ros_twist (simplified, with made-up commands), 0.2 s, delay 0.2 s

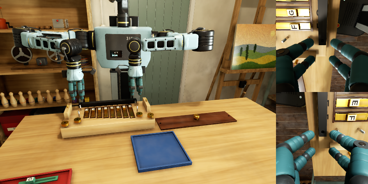R 360 -205 110, 0 0 -100, 99 15 0, 25, tips 19 -21 131, 19 21 131, -19 21 131, -19 -21 131. L 322 63 114, 0 1 -100, -99 -15 0, 28, tips 18 22 131, 19 -22 131, -19 -22 131, -19 22 131. Base. Camera 1083 46 442, -92 4 -40, 4 100 1

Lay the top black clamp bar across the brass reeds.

right_twist: {linear: {x: 0.001, y: -0.002, z: -0.001}, angular: {x: 0.00, y: 0.00, z: 0.00}}
right_gripper: {position: 0.026}
right_thumb: {thumb_x: 0.000, thumb_y: 0.000, thumb_z: 0.000}
right_index: {index_x: 0.000, index_y: 0.000, index_z: 0.000}
right_middle: {middle_x: 0.000, middle_y: 0.000, middle_z: 0.000}
right_ring: {ring_x: 0.000, ring_y: 0.000, ring_z: 0.000}
left_twist: {linear: {x: 0.001, y: -0.002, z: 0.001}, angular: {x: 0.00, y: 0.00, z: 0.00}}
left_gripper: {position: 0.029}
left_thumb: {thumb_x: 0.000, thumb_y: 0.000, thumb_z: 0.000}
left_index: {index_x: 0.000, index_y: 0.000, index_z: 0.000}
left_middle: {middle_x: 0.000, middle_y: 0.000, middle_z: 0.000}
left_ring: {ring_x: 0.000, ring_y: 0.000, ring_z: 0.000}
cmd_vel: {linear: {x: 0.000, y: 0.000}, angular: {z: 0.00}}
